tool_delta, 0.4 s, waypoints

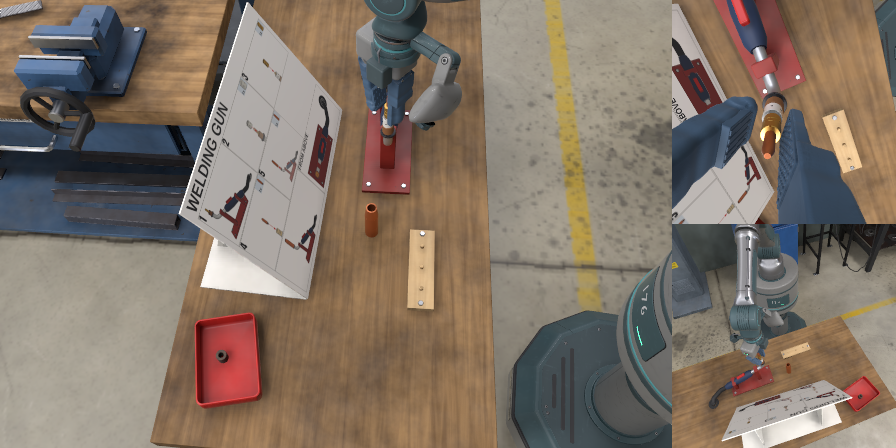R 51 718 604, 0 100 -1, 70 0 -71, 23. Base. Camera 928, -5 87 49, 100 6 0

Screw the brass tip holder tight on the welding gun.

R509495500499500390500 B500500500
